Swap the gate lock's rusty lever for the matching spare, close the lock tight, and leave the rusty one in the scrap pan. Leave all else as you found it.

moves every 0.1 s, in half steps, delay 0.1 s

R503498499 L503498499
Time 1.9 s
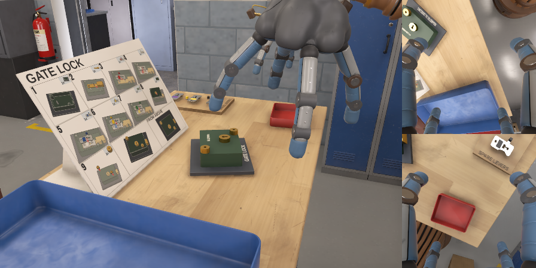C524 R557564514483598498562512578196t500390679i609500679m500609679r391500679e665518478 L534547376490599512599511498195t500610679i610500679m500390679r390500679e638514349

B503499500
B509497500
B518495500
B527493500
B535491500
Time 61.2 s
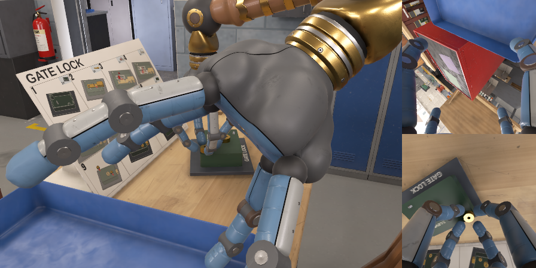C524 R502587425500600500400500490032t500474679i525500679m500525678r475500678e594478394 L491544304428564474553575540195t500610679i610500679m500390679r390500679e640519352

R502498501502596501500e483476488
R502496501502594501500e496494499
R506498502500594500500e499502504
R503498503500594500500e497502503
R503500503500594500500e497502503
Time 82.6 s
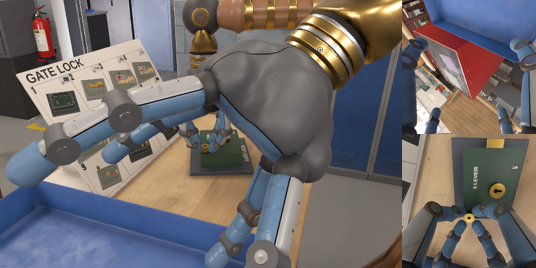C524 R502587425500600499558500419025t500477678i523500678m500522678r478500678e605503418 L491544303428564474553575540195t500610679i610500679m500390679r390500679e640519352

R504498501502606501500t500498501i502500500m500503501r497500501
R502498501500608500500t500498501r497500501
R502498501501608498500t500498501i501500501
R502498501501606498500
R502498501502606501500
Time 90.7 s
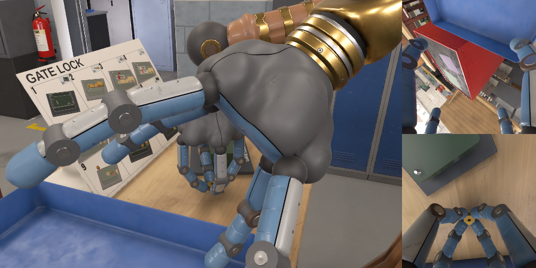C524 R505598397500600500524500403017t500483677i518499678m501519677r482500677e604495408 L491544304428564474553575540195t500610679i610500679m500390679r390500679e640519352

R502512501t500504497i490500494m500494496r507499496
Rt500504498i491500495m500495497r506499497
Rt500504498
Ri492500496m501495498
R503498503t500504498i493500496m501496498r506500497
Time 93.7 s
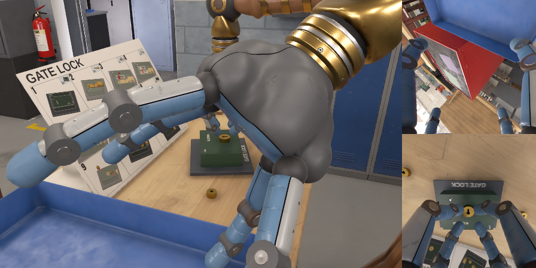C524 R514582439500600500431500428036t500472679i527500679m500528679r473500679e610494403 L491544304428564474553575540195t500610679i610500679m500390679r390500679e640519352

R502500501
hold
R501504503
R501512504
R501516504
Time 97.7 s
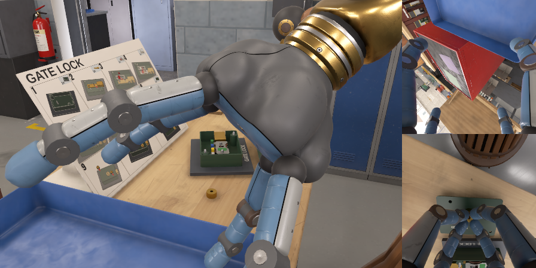C524 R551596445500600500431500428010t500487676i516500677m500516676r484500677e640495401 L491545304428564474553575540195t500610679i610500679m500390679r390500679e640519352

R503510503e499502504
Re499500502
hold
hold
R502502501i470500478m500473480r530500478
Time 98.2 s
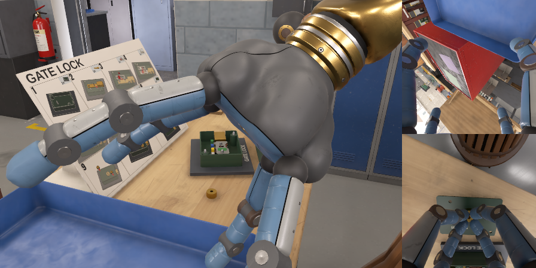C524 R551598445500600500431500428010t500486676i516500677m500516676r484500677e640495401 L491544304428564474553575540195t500610679i610500679m500390679r390500679e640519352

Rt500509493i481500487m500484489r518500487
R502500501t500494500i500500498m500502499r499500498
Rt500486503i511501502m500512503r488500502
Rt500485504i513501503m500514504r487501503
Rt500488503
Rt500497501i505500501m500504501r496500501
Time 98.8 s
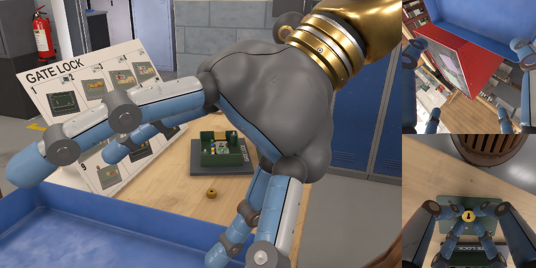C524 R551598445500600500431500428038t500471679i528500679m500528679r472500679e640495401 L491544304428564474553575540195t500610679i610500679m500390679r390500679e640519352

Rt500501500i501500500
R501496503
R501486503
R503478503
R504478501
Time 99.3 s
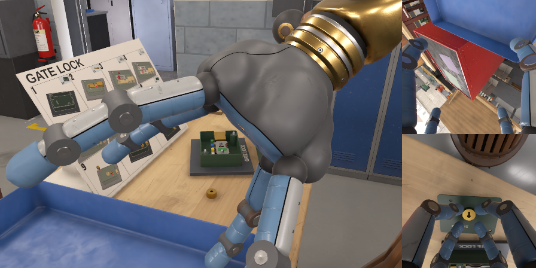C524 R551595445500600500431500428038t500472679i529500679m500528679r472500679e641495401 L491544304428564474553575540195t500610679i610500679m500390679r390500679e640519352

R502482501
hold
hold
hold
hold
Rt500499500i502500501m500501500r498500501
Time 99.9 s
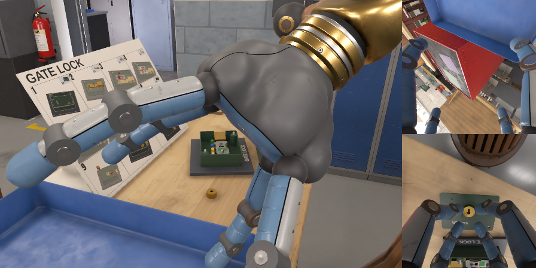C524 R551593445500600500431500428038t500472679i529500679m500528679r472500679e641495400 L491544304428564474553575540195t500610679i610500679m500390679r390500679e640519352

Rt500484505i524500507m500516505r476500507
Rt500457508i554500507m500544508r446500507
Rt500438503i591500490m500566502r408500490
Rt500442495i585500477m500563494r414500477
Rt500460492i555500477
Rt500480494r477500486
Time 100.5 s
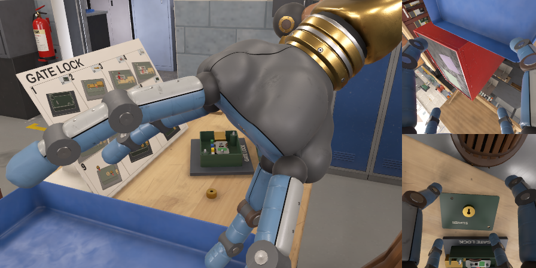C524 R551593445500600500431500428179t500401683i626500672m500599682r374500672e641495400 L491544304428564474553575540195t500610679i610500679m500390679r390500679e640519352

Ri514500489r486500489
hold
Rt500502500
R501496503t500510500m500496500
R501492503500508500500t500514500m500490500e494492487
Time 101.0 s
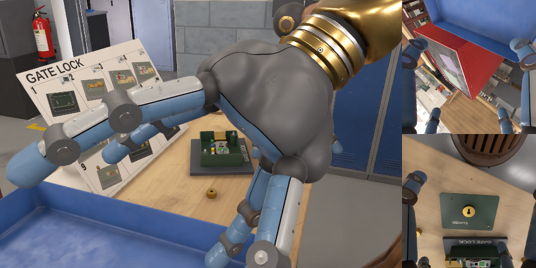C524 R551593445500600500431500428196t500390679i645500658m500609679r354500658e641495400 L491544304428564474553575540195t500610679i610500679m500390679r390500679e640519352

R502488501500516500500t500512500m500488500e488484479
R500482500500524500500t500508500m500489500e485480476
R496480501500530500500t500505500m500489500e479478474
R492478499500536500500t500504500m500489500e470474469
R485478499500542500500t500505500m500489500e462468468
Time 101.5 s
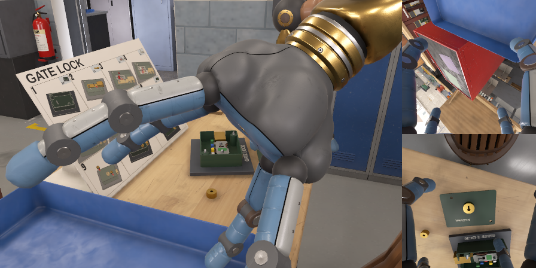C524 R550589444500600500417500444164t500407679i645500658m500591679r354500658e636489394 L491545303428564474553575540195t500610679i610500679m500390679r390500679e640519352

R477482499500548500500t500507500m500488500e451466469
R470488496500552500500t500508500m500488500e443464470
R462490494502554501500t500508500m500488500e451476481
R460492493502552501500t500508500m500488500e470498502
R460494495500552500500t500508500m500488500e482516517
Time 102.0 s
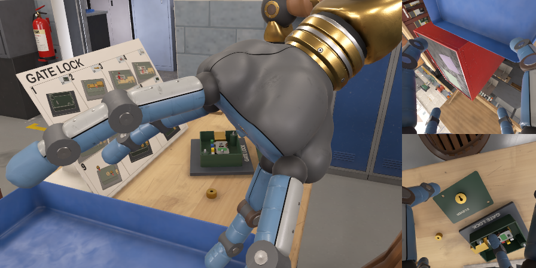C524 R541585443500600500401500489135t500418679i645500658m500572679r354500658e623482388 L491545303428564474553575540195t500610679i610500679m500390679r390500679e640519352

R461496495499554502500t500508500m500488500e482520521
R462496494499554502500t500508500m500488500e475508513
R460496493499552502500t500509500m500488500e470504509
R458494492499552502500t500512500m500488500e466502507
R458494494499552502500t500512500m500487500e469504511
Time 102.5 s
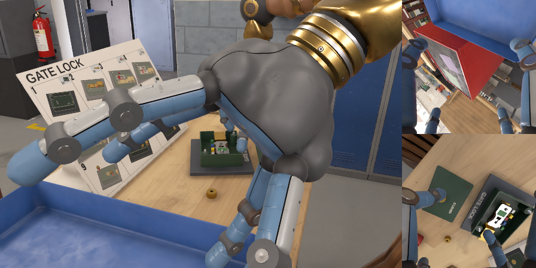C524 R530584441500600501408500540103t500432679i645500658m500554679r354500658e616485391 L491545304428564474553575540195t500610679i610500679m500390679r390500679e640519352

R458494494499552502500t500512500m500488500e473510516
R461496495499552502500t500512500m500494500e473510518
R462496494499552502500t500512500m500496500e470504513
R462496494499550502500t500513500e470502513
R468496495499544502500t500503499i500500501m500492498r501500501e470496507
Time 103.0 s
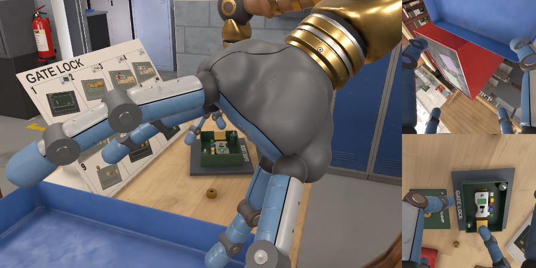C524 R518583438501600501440500580070t500452679i645500658m500542679r354500658e608486395 L491544304428564474553575540195t500610679i610500679m500390679r390500679e640519352

R473498497499538502500t500501500i501500500m500499500r499500500e478500509
R484504497499532502500t500502499m500498499e489510513
R493508502499526502500t500513497i497500502m500487495r503500503e493506508
R497508501499518502500t500502500i500500499m500502500r501500500
R500506500500510500500t500499501i501500499
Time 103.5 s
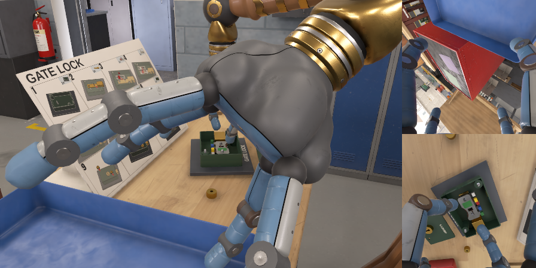C524 R512584438500600500468500595050t500463677i644500659m500532676r356500659e604486397 L491544304428564474553575540195t500610679i610500679m500390679r390500679e640519352

R502502501500504500500r497500497
hold
hold
R504512501
R506524502499500502500r496500496
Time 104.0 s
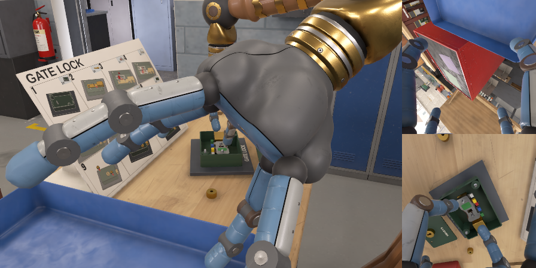C524 R512586437500600500471500596061t500459679i646500657m500540678r357500660e604486397 L491544303428564474553575540195t500610679i610500679m500390679r390500679e640519352

R506524502r496500496
R504518501
R502516501
R502514501
R503508503
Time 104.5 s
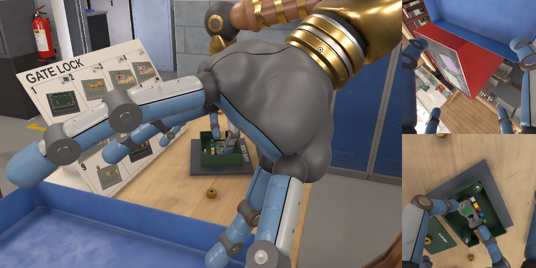C524 R512592437500600500471500596061t500459679i646500657m500540678r357500660e604488399 L491544304428564474553575540195t500610679i610500679m500390679r390500679e640519352

R503502503
hold
Rt500502500m500498500r497500497
Rt500504500m500496500
Rt500504500
Rt500504500m500496500
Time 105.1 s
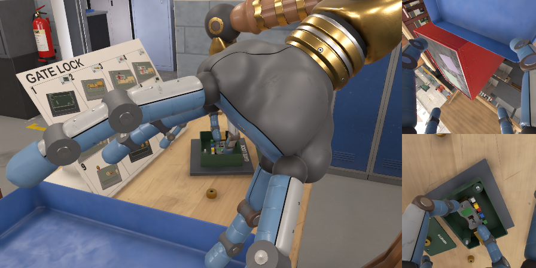C524 R512592437500600500471500596056t500463679i646500657m500538679r358500661e604488399 L491544304428564474553575540195t500610679i610500679m500390679r390500679e640519352

R502500501498500499500t500504500m500501500
Rt500506497i497500503m500490496r498500498
Rt500512494i493500506m500479491r501500501
Rt500518491i492500506m500470486r505500504
Ri492500506r507500506
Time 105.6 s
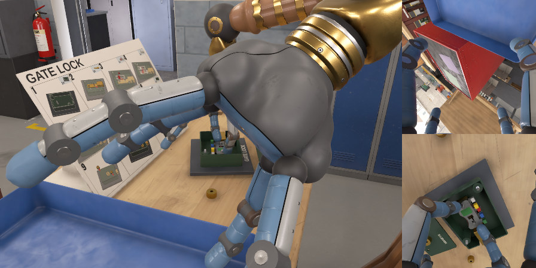C524 R512592437500600500471500596053t500465678i640500663m500537679r360500663e603488399 L491544304428564474553575540195t500610679i610500679m500390679r390500679e640519352

R502498501i492500506r508500506
R502492501i492500505r507500505
R502484501i492500505r504500503
R502476501i492500505
R503472499i492500505m500471485
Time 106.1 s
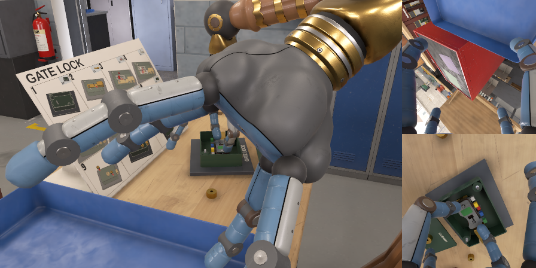C524 R512589437500600500471500596053t500465678i628500671m500537679r371500671e604487398 L491544304428564474553575540195t500610679i610500679m500390679r390500679e640519352

R506474487i491500505r500500499
R510480470i491500504r501500500
R517494444
R523504425i496500502r506500504
R526508412
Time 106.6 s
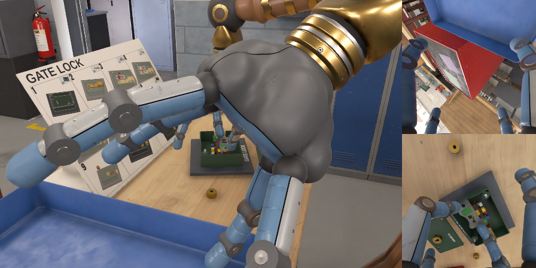C524 R516586426500600500471500596053t500465678i617500676m501537679r373500672e609484393 L491544304428564474553575540195t500610679i610500679m500390679r390500679e640519352

R528508406
R527510408r501500500
R526512412
R521526431
R515540455r503500501
